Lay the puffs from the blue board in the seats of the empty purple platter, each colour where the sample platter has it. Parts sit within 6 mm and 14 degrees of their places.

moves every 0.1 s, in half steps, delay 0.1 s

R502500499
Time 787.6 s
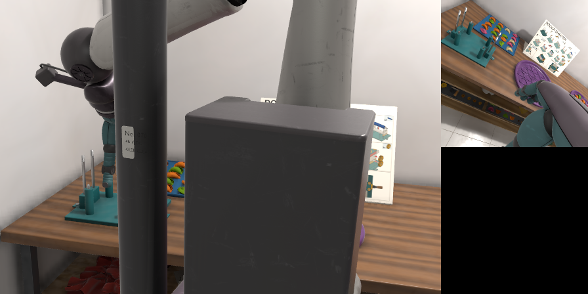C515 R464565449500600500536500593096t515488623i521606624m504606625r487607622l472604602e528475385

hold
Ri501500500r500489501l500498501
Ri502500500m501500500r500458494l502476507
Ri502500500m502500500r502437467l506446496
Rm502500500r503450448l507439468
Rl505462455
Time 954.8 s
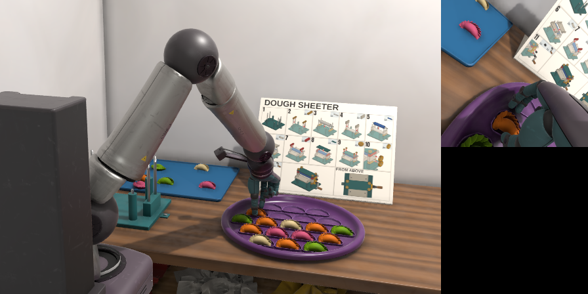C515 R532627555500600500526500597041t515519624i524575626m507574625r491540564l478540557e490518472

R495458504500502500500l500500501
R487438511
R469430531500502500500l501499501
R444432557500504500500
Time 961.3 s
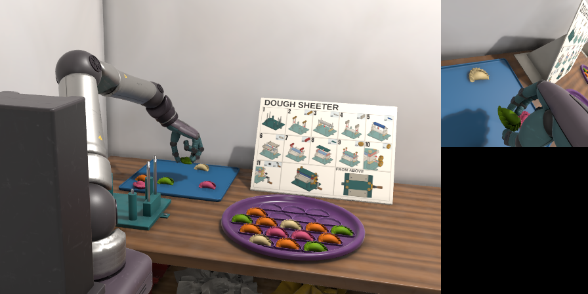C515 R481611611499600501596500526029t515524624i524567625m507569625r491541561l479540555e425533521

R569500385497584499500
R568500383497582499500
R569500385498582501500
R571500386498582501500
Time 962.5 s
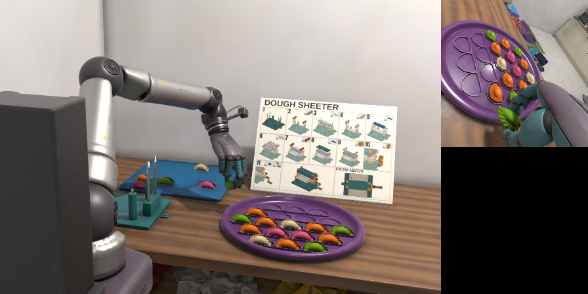C515 R517612562500600501547501412029t515524624i524567625m507568625r491541561l479540555e436537527

R617506442498582501500
R621514451500582500500
R614524462500574500500
R601534473500564500500
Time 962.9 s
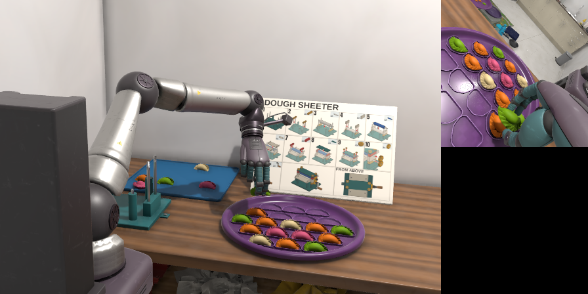C515 R535613554500600500505500400029t515524624i524567625m507568625r491541561l479540555e456546532

R575542483500546500500
R547542489500528500500
R523532494
hold
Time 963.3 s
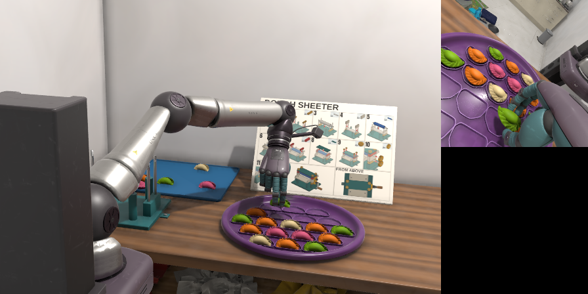C515 R547619551500600499480499402029t515524624i524567625m507568625r491541561l479540555e475557532

hold
hold
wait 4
R497498499t502504500r499501499
hold
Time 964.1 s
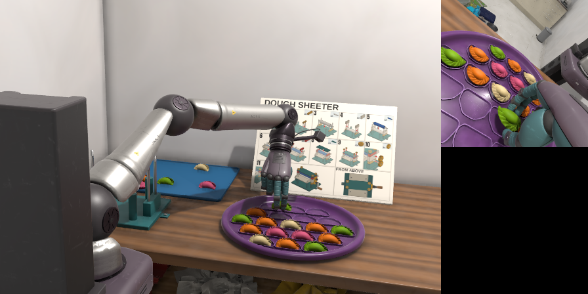C515 R547621551500600500479500402029t515524624i524567625m507568625r490541561l479540555e477559532

hold
hold
R498514501500502500500
R498528501500504500500
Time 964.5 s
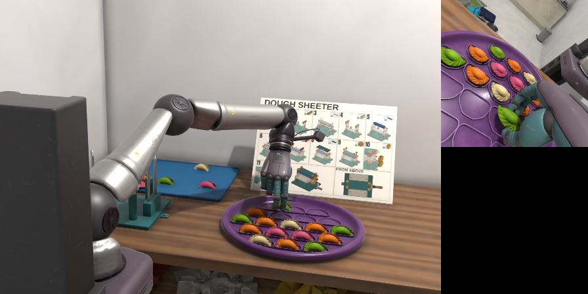C515 R547621551500600500479500402029t516524625i524567625m507568625r490542561l478540555e476558532

R500536500
R499532498t500503499
R499520498
hold
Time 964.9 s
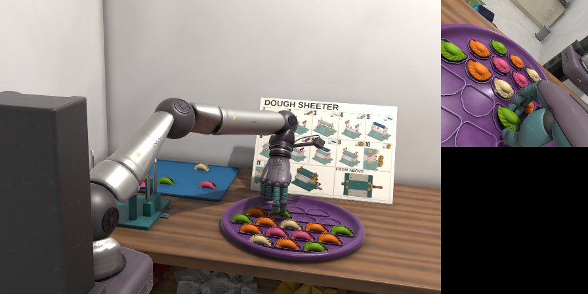C515 R547626551500600499477499403029t515524624i524567625m507568625r490542561l478540555e477561532

R499502498
hold
hold
Rt500502500i500498500
Rt500500501i500499500m500499500
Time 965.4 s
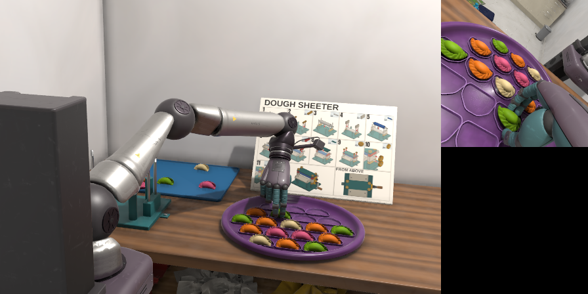C515 R547626551500600500477500403029t515524624i524567625m507568625r490542561l478540555e477561533

Rt500498500i500502500m500502500
Rt500496500i500505500m500505500
Rm500505500
hold
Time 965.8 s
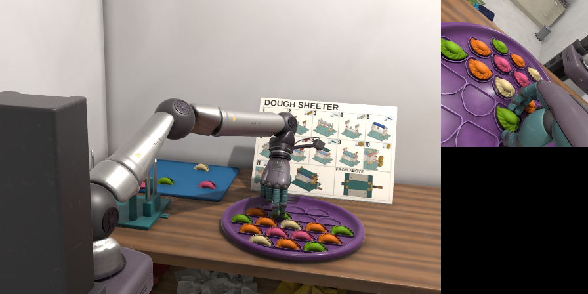C515 R547626551500600500477499403034t515521625i524570625m507571625r490542561l478540555e477561533

Ri500504500
Rr500500501l500500501
hold
hold
R499492498
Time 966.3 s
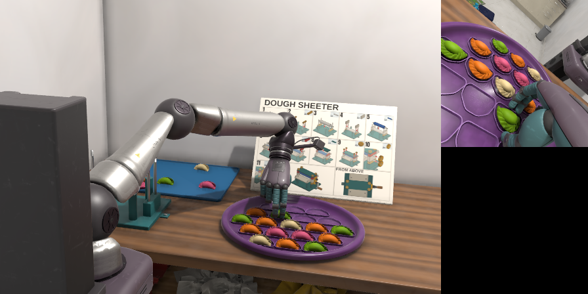C515 R547626551500600500477500403039t515520624i524574625m507573625r490541562l478540556e477561533

R499478498t501500499
R494460500502494499500
R485442501502482499500t500499500m500501500r500500502l500500501e467470502
R468436505502464499500r500499503l500500502
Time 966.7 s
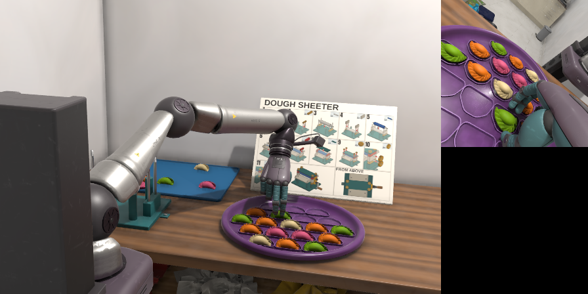C515 R547623551500600500479500402039t516520624i524575625m507573625r490541562l478540556e477560532

R448440510500446500500r500499503
R432450517500432500500
R421464523500424500500r500500501l501500501
R416476527500420500500r500500501
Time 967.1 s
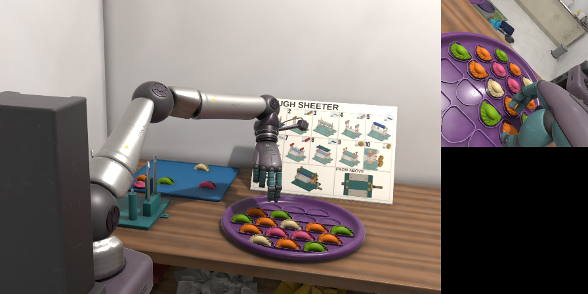C515 R540614553500600501507501400041t515519624i524575625m507574625r490540565l478540558e464551533

R414484532499420498500
R415490536499420498500l500499501
R417494541499420498500
R420498544500420500500
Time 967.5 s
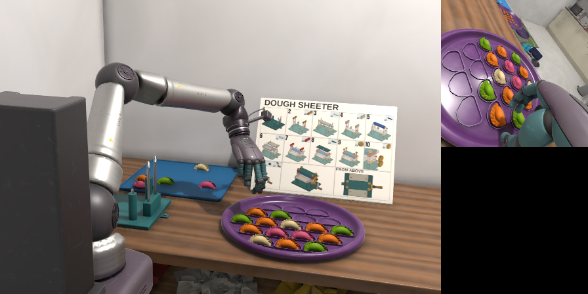C515 R527612559500600501548501412041t515519624i524575625m507574625r490540566l478539559e444541529

R421500546500420500500
R422500550500420500500
R423500552500420500500
R426498555500418500500
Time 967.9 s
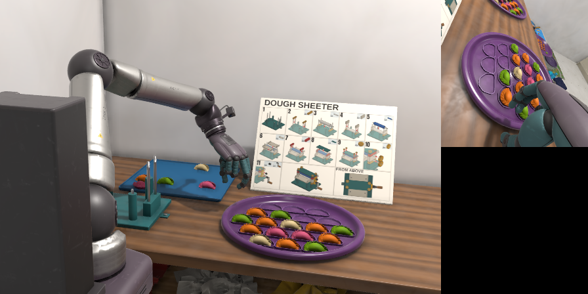C515 R514612566500600500580500441041t515519624i524575625m507574625r490540566l478539560e431533522

R429498556500418500500
R430498558500418500500
R430498558502420499500
R430498560502420499500
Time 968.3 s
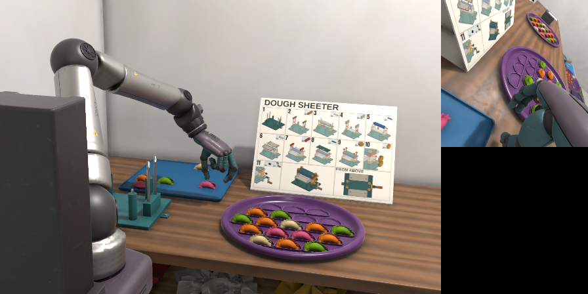C515 R503612575500600500598500481041t515519624i524575625m507574625r490540566l478539560e425527515

R432498559502420499500
R433498561502420499500
R435498560502420499500
R435498560500420500500
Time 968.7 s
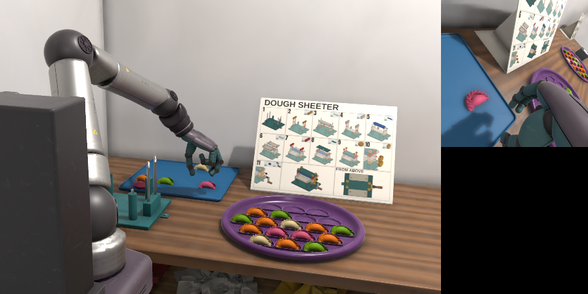C515 R492612585500600500597500524041t515519624i524575625m507574625r490540566l478539560e424522508

R435498560500420500500
R433498561502420499500
R432498559503420501500
R432500559503420501500
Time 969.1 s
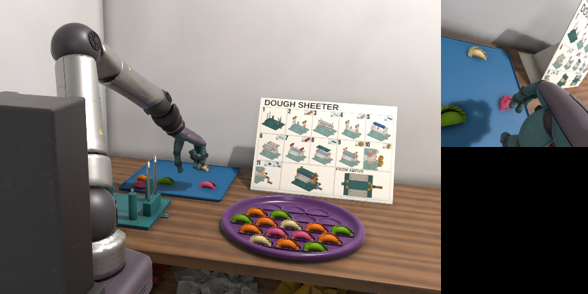C515 R482612595500600499578500562041t515519624i524575625m507574625r490540566l478539560e429518505

R432504557503418501500
R435510554503422501500
R439518548503428501500
R450524538503442501500
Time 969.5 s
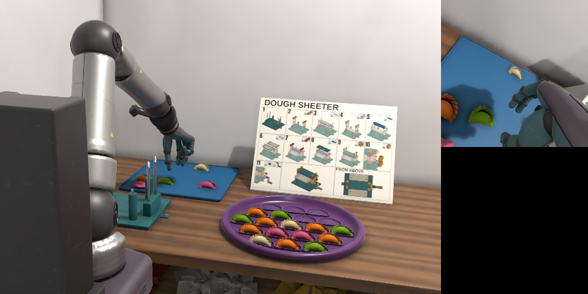C515 R471613604500600500545500589041t515519624i524575625m507574625r490540566l478539560e440517504

R463534526501460502500
R478532515500476500500
R488524507
hold
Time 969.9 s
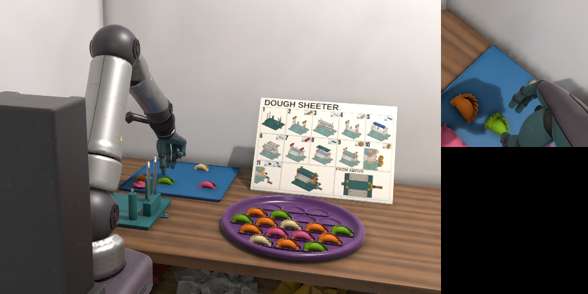C515 R465618609500600500524500597041t515519624i524575625m507574625r490540566l478539560e449519507

hold
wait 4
R503498497
hold
hold
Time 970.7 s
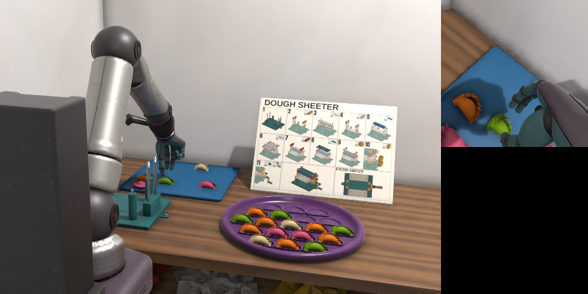C515 R465619609500600500523500597041t515519624i524575625m507574625r490540566l478539560e449519508

hold
hold
R501520497
R499540498501498502500
R499548498
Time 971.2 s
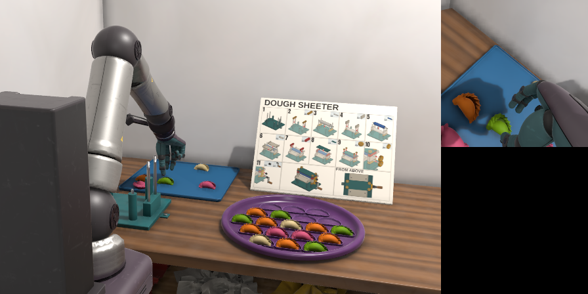C515 R465619609500600500523500597041t515519624i524575625m507574625r490540566l478539560e449519508

R499540498
R501524497
hold
hold
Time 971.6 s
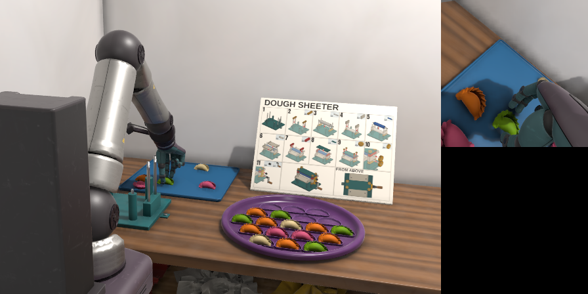C515 R465626609499600500522500598041t515519624i524575625m507574625r490540566l478539560e450522511

hold
hold
Rt500505500i500495500m500496500
hold
Rt500505500i500495500m500496500
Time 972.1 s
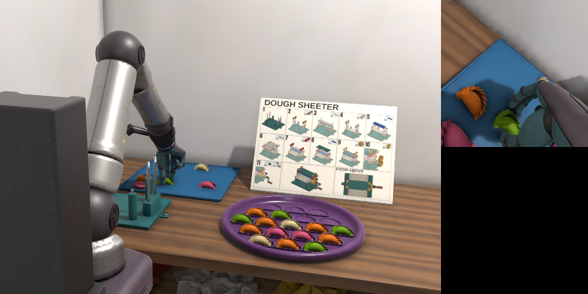C515 R465627609499600500522500598039t515520624i524574625m507573625r490540566l478539560e451522511

Rt500504500i500495500m500496500
Rt500501500i500497500m500496500
Rt500499500i500500499m500496501
Rm500496501
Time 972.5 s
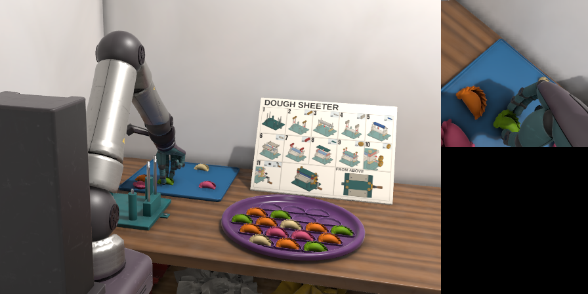C515 R465627609499600500522500598030t515523625i524569626m507568625r490540566l478539560e451522511

Rt500504500i500497500m500500499
Rt500507499i500496500m500500499r500500498l501500498
Rr500500497
R499492498m500498500l501500497
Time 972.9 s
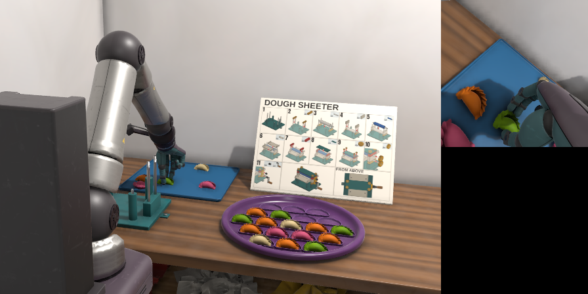C515 R465627609499600500522500598029t515523625i524568626m507567625r490540566l478539559e451522511

R499478498i499496499r500500497
R505458496r500501498l500501498
R516436490r500501498
R538426475
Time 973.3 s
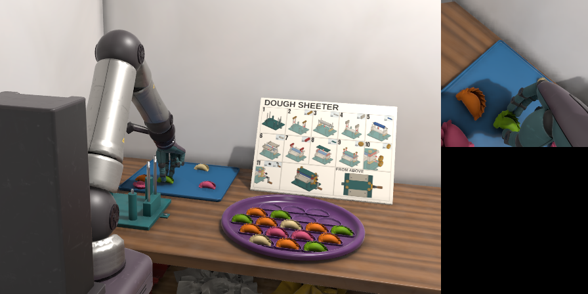C515 R465624609499600500522500598028t515524624i524567625m507566625r490540562l479539556e450521510

R569430455
R597444439
R618464427
R625480422
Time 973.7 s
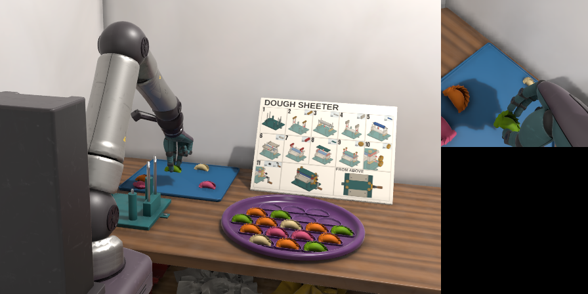C515 R473614604500600500522500598027t515525624i524567625m507566625r490541561l479540555e455516502

R628492419
R628496419
R630498418
R630498418
